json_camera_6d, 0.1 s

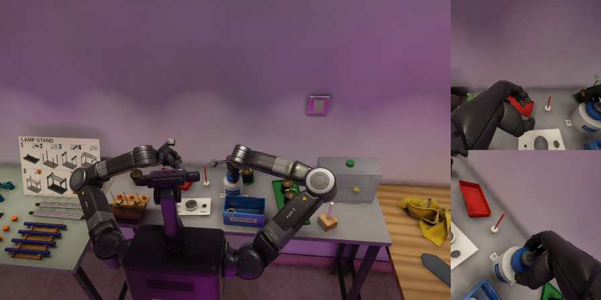R 32 109 1346, 6 76 65, -20 -63 75, 50, tips 15 15 124, 21 80 125, 4 79 126, -12 73 122, -27 75 109. L -192 62 1287, 53 57 63, 24 61 -75, 31, tips 15 -24 124, 23 -70 126, 6 -70 125, -10 -40 66, -21 -39 60. Base. Camera 1089, -5 -77 -64
{"right": {"position": [0.032, 0.109, 1.346], "rotation": [-0.978, 0.173, -0.115, -0.200, -0.626, 0.754], "gripper": 0.050, "thumb": [0.015, 0.015, 0.124], "index": [0.021, 0.080, 0.125], "middle": [0.004, 0.079, 0.126], "ring": [-0.012, 0.073, 0.122], "little": [-0.027, 0.075, 0.109]}, "left": {"position": [-0.192, 0.062, 1.287], "rotation": [0.816, -0.547, -0.187, 0.237, 0.612, -0.754], "gripper": 0.031, "thumb": [0.015, -0.024, 0.124], "index": [0.023, -0.070, 0.126], "middle": [0.006, -0.070, 0.125], "ring": [-0.010, -0.040, 0.066], "little": [-0.021, -0.039, 0.060]}, "base": [0.000, 0.000, 0.000]}

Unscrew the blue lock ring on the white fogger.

{"right": {"position": [0.034, 0.108, 1.347], "rotation": [-0.859, 0.361, -0.364, -0.510, -0.536, 0.673], "gripper": 0.035, "thumb": [0.015, 0.031, 0.122], "index": [0.020, 0.070, 0.124], "middle": [0.004, 0.073, 0.124], "ring": [-0.012, 0.073, 0.122], "little": [-0.027, 0.075, 0.109]}, "left": {"position": [-0.192, 0.062, 1.287], "rotation": [0.816, -0.547, -0.186, 0.237, 0.612, -0.754], "gripper": 0.031, "thumb": [0.015, -0.024, 0.124], "index": [0.023, -0.070, 0.125], "middle": [0.006, -0.070, 0.125], "ring": [-0.010, -0.040, 0.066], "little": [-0.021, -0.039, 0.060]}, "base": [0.000, 0.000, 0.000]}
